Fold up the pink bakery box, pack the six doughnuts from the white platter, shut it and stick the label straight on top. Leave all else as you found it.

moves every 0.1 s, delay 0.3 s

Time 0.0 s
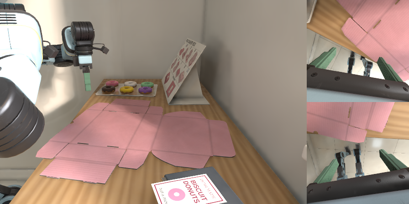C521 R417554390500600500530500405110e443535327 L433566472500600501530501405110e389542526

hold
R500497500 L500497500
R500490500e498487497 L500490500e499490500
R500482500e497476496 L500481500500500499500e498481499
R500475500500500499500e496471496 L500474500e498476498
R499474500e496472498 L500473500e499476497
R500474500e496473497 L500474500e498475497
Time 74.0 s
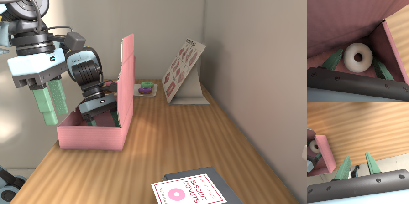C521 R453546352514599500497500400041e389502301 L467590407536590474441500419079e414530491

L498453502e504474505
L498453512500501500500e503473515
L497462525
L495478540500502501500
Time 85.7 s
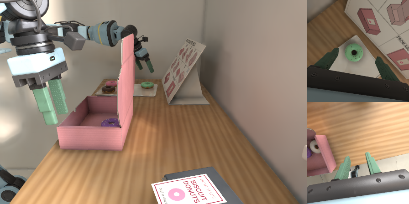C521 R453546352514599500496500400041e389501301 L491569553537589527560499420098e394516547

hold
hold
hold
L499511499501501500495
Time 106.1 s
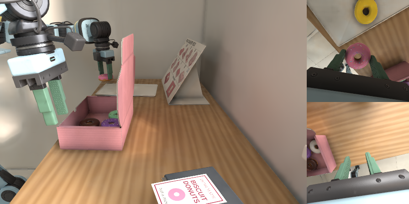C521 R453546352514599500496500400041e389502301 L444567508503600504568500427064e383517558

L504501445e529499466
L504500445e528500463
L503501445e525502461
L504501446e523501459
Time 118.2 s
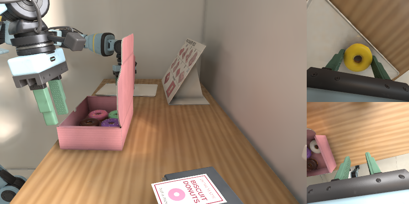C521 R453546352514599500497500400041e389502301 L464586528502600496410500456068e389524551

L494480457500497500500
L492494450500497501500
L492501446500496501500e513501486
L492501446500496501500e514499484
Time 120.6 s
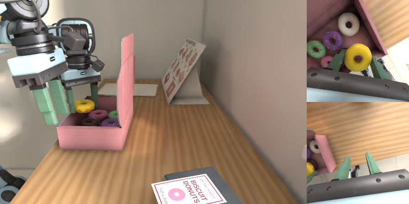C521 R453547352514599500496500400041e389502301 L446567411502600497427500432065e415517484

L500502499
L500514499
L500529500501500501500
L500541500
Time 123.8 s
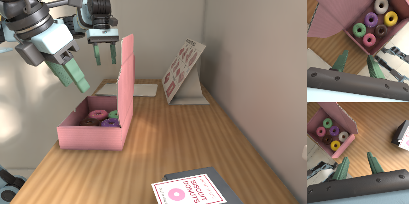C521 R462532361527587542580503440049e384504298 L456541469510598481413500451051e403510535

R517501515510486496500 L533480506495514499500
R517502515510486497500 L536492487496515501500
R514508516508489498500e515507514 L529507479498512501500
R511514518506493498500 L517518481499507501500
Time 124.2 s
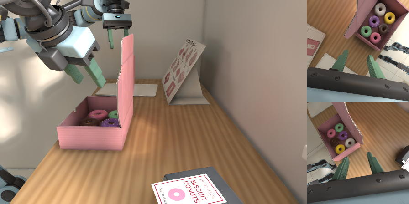C521 R468531367521578559592504462049e389508301 L468528481509595471406499467051e402505536

R506511515 L506517489
L502507496
L500501499500500499500
hold
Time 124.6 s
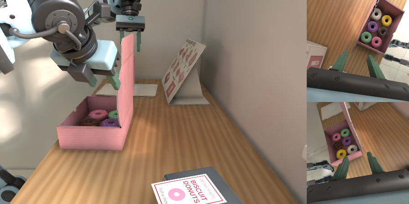C521 R474535374514570570597504476049e396512307 L478531474501594466402495482051e410504521

R500501500
hold
hold
R500499501
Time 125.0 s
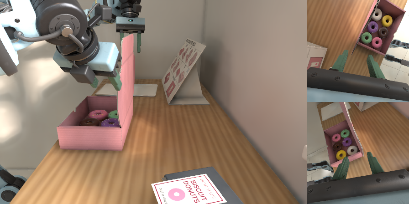C521 R474536374515570570597504476049e396512308 L478532473502594466402496482051e410505521

hold
hold
hold
R501508507 L501510497500500500497e500501501
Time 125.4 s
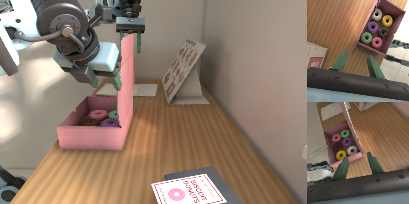C521 R474536375515570570597504476049e397512308 L478532473502594466402496482051e410505521

R502515513501500499497 L501520494500500500495
R503519516 L501524493
R504517514 L501522494500500499500
R502511509 L501513496
R500503503 L500504499
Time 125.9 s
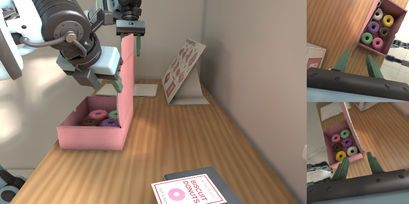C521 R475539378515570570597503476047e397514309 L479536472502594466402496482046e410506521

hold
R500500499500500500460 L500500499500500500460
R500500500500500500460 L500501500500500500460
R500500500500500500460 L500500500500501500463
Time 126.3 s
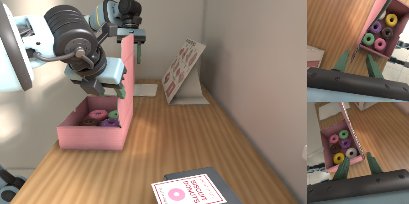C521 R476544382515570570597503476046e399516310 L479542470503594467402497482046e410510522

R500500500500500500470 L500500500
L500500499500500500500
L500500500
R500500500500501500500 L499500500500498500500
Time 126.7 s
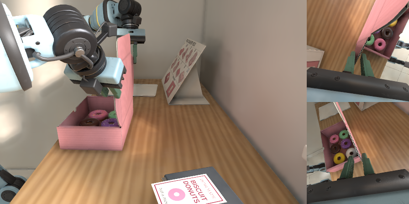C521 R476543382515570570597503476015e399516310 L479542470503594467402497483008e410510522

R496501501500508499500 L496500500500492499500
R492501502500515497500 L492500499500485498500
R489501503500519497500 L490501498500481497500
R489501503500519497500e481491482 L490501497500481498500
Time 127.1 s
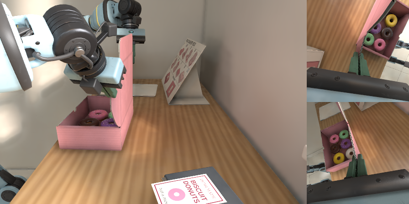C521 R475543382515570570597503476002e399516310 L479542470503594466402497482002e410510522

R489501504500519498500 L491501497499481498500
R490501505500518498500 L491501497499481498500
R490502505501518498500 L491501497499481498500
R490502506501518498500 L491502496499481498500
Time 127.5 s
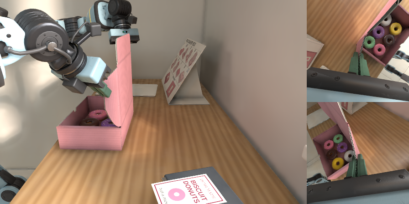C521 R471544383536569563588498452002e391514302 L475542469516594469409502459002e406512530

R490502507501518498500 L492502496499480498500
R491502507501518498500 L492502496499480498500
R492503507502518498500 L493502496498481499500e499497502
R493503508502518498500 L493503495498482499500
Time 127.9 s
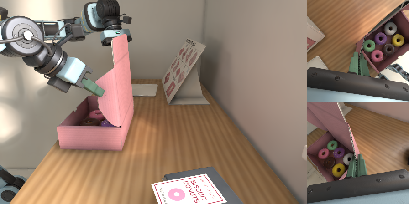C521 R467544385555566551571495430002e387512299 L471543468528592474424505435002e403513535

R494503508502519498500 L493503495498481498500
R495503508503519498500e517505516 L494503494498481498500
R495503508503518498500e518504518 L494503494497481499500
R496503508503518498500e520506521 L495503494497481499500
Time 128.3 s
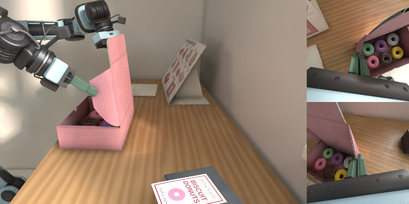C521 R464545388570562535549494413002e389514301 L468543465539590481445506416002e402513537

R497503508503518498500e521508524 L495503494497481498500
R497503508504518498500e521508527 L495504494497481498500
R498503508504519498500e521508529 L496504494496482498500
R497504508504518497500e519509530 L496505494496483497500
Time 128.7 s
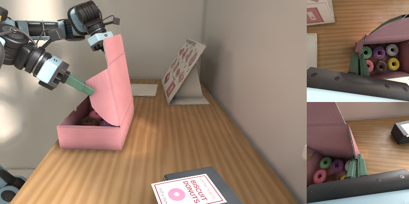C521 R461545391580558516522496403002e397516309 L465544463547588490471504404002e404513535

R494507506503513493500e512512522 L492508496497487493500
R490511504502508488500e506516513 L488511498497491488500
R487513501502503485500e500519506 L485515500498496485500
R486515500501501484500e498519503 L484516501499499484500
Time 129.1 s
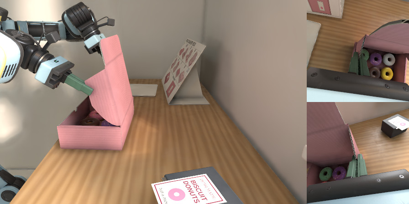C521 R459546395585553496495500400002e406520321 L463545460553585499498500400002e406514531

R486516500501500484500e497520504 L485518502500500484500
R487517500500500484500e498519504 L486518502500500484500
R489515498498495486500 L488517504502504486500
R492511496495492490500 L492513505505508490500
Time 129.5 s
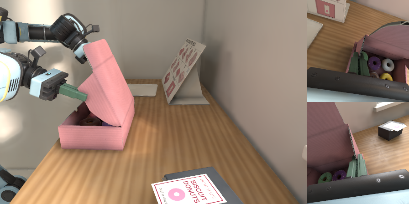C521 R455551396595531491489503401002e407528325 L457549459572570501504497400002e403519534

R495506496497494496500 L495508504505506496500
hold
hold
hold
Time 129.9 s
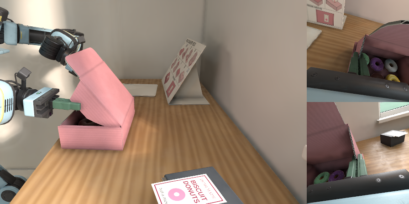C521 R450557395600509496496499400002e405533324 L452555460585552497497499400002e399526539

L501503502500499501520
hold
R500501500
L500499499
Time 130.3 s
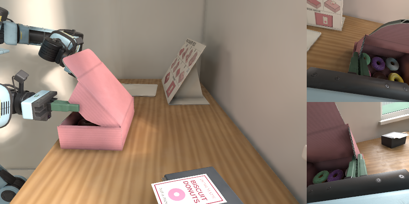C521 R450558395600507498498498400002e404533323 L451556461586551496495501400005e399526540

L494499499500500504500
L484500501500500511500
L478498504500501516500e498487506
L479496508501503517500e495482511
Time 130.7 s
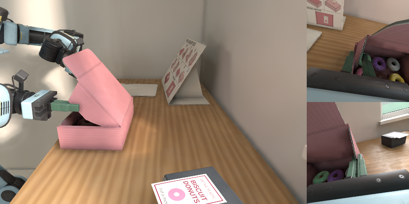C521 R450558395600508498498499400002e404533323 L451556461585552497495501400022e399526540

L486491515502507516505
L497486524502512514500
L505480526502515512509
L506478521502517510500
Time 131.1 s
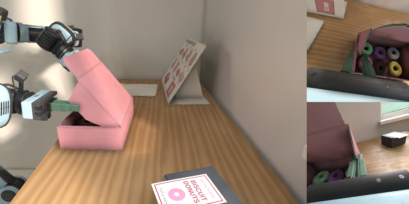C521 R450558395600508498498499400002e404533323 L443555464572569495492501400022e398521542

L504476511502517508504
L502476504503517507500
L501475498504518507504
L500475494505518507500
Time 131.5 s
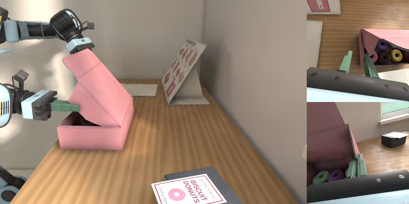C521 R450558395600508498498499400002e404533323 L444547473557581483470501405035e388513553

L500475492505518506503
L500475491504518505500
L500476491504518505504e511483487
L500476491505518506500
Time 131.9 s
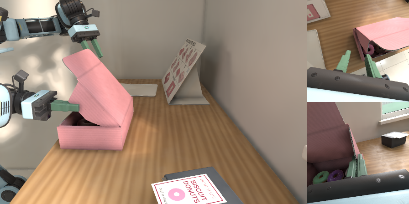C521 R450558395600508498498499400002e404533323 L445536472542587475445502416042e388508553

L501478489506518505503
L502481485506518505500
L503486481507517504500
L504490476508517503500
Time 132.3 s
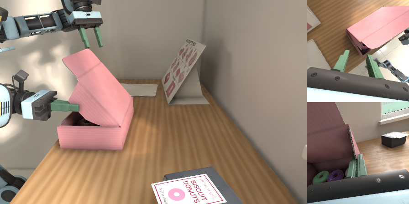C521 R450558395600508498498499400002e404533323 L445525468527592472425502434049e393501548

L506496471509517502504
L508499467509517502500
L508501465509516501500
L508503464510516500500e516488454
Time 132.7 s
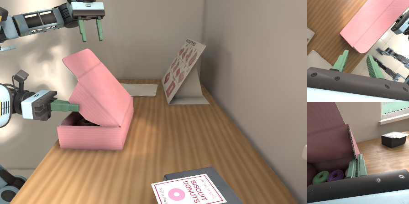C521 R450558395600508498498499400002e404533323 L446519459515596476410503457053e401496536

L508503464510516500500e513488453
L508502464510516501500e510490451
L507507468509515501503e508494454
L504517473508513500500
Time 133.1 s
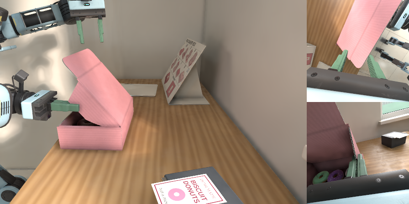C521 R450558395600508498498499400002e404533323 L449520444508599488402506481053e409492517

L499523482505509499500
L493528492
L490530499
L490532501
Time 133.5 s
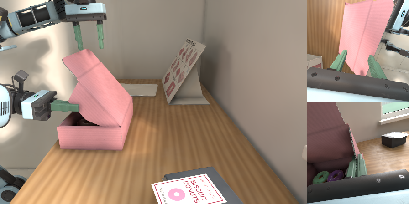C521 R450558395600508498498499400002e404533323 L451525431505600499400506503056e413489498

L497535501
L506535501
L513531501500499496492e501511504
L516524500500499491500
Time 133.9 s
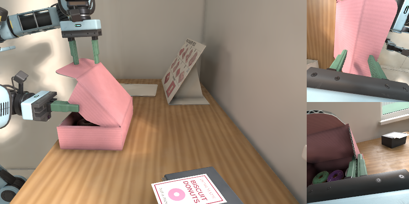C521 R450558395600507498498499400002e404533323 L447536430505600500400505505057e414495499

L515515500499500485484
L512511500499500482500
L509509501499499481490
L509505501499499480488
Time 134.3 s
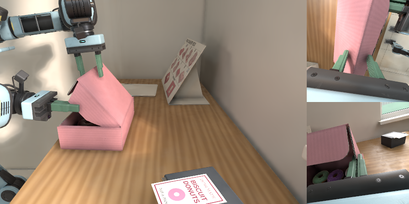C521 R450558395600508497497498400002e404533323 L451546430514599500401514505043e415500501

L508504501499500480490
L508503501499500481490
L505503501499499490505
L501504501500499504500
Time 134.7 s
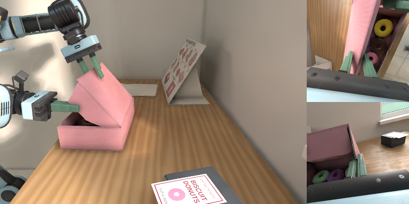C521 R450558395600508497497498400002e404533323 L455548430542591498409542505022e414500505

L497503501501499514514
L495500501501500518500
L495499501500500518509
L495498501500500518500e501498492
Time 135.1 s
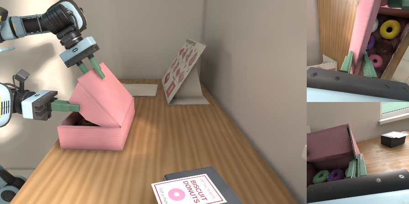C521 R450558395600509497497498400002e404533323 L456549430548588498412548504033e414501507

L494498500500500518510
L494497500501499517500
L496498500501499513500
L498499500500500507500
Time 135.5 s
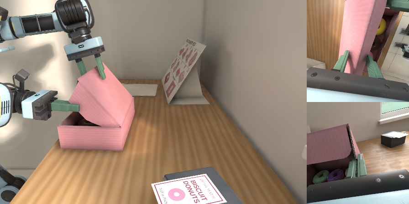C521 R450558395600509497497498400002e404533323 L453549430522598499403522505053e414501504

hold
hold
hold
R500500500501499500520
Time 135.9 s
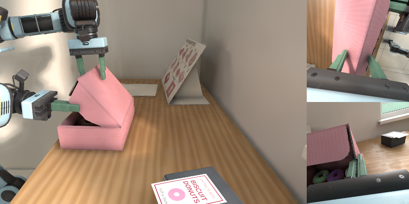C521 R450558395600508497497498400002e404533323 L451548430506600500400506505056e415501499

hold
R500500500
hold
R496502500
R490506500
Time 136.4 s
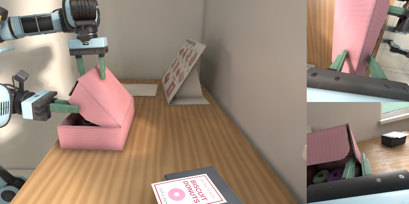C521 R450558395600508498498498400022e404533323 L451548430506600500400506504056e415501500

R485509501500501500500
R483510501
R486508495501501502500e493513496
R493505485501501504500e487507483
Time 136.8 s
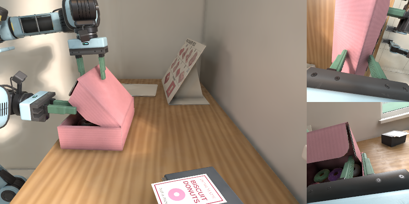C521 R448559395600508498498499400022e404534323 L451548430506600500400506504056e415501500

R498502478501501506500
R499501476501501507500
R502501476500501508500 L498504500500500496497
R507499477500500508500 L494510500500500490496
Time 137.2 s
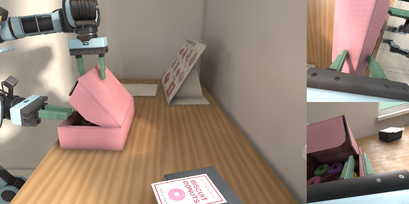C521 R442563392599511497497500400022e401539320 L451548430506600500400506504056e415502500

R512497474500500510500e482475471 L490515501500500486500
R516495467501500514500e476467468 L490517501499500485500
R520493466500500516503e474466469 L491518501499500484500
R521491471500500517500 L491518501500500484500
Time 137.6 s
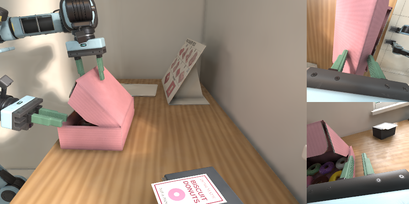C521 R443563382597523496496500400022e394534309 L450549430513599500401513504052e415502502

R522489477500500517503 L492518501500500485500
R523488480501500517500 L493518501499500485500
R521489482501500516503 L496514501499500489500e500504501
R518490484500500515500 L498507501
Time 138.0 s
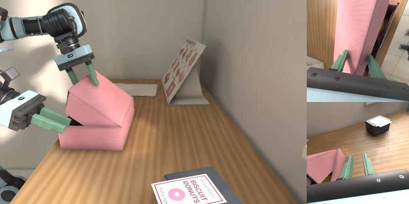C521 R451560368590544496495500400025e384521297 L446556430537593499407537505053e414504508

R513493488500500511500
R506497495
R501499499 L500501500500499500500
R500500500500500500500
